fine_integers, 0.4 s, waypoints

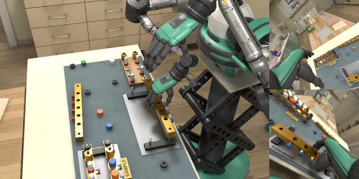R 340 65 90, 1 -3 -100, 99 -11 2, 39, tips 15 20 124, 24 74 126, 6 74 125, -10 43 56, -22 42 51. L 431 273 471, 0 0 -100, -100 0 0, 96, tips 15 12 123, 21 -106 124, 4 -106 125, -13 -107 122, -28 -104 102. Base. Camera 746 889 945, -26 -72 -65, -94 34 0
33968,6478,9001,23174,20743,-126,3890,1528,1981,12435,2432,7365,12552,587,7375,12541,-1019,4283,5608,-2194,4230,5085,43090,27266,47108,22202,-22185,19,9600,1502,1201,12308,2110,-10567,12423,396,-10621,12530,-1255,-10690,12154,-2815,-10441,10220,0,0,0

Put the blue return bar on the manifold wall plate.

34007,6472,8675,23154,20733,-110,2398,1809,5298,11328,2174,5603,12048,534,5717,11921,-1054,4232,5593,-2108,4100,5186,42959,27206,47141,22223,-22193,-9,9600,1502,1201,12308,2110,-10567,12423,396,-10621,12530,-1255,-10690,12154,-2815,-10441,10220,-9,-12,0
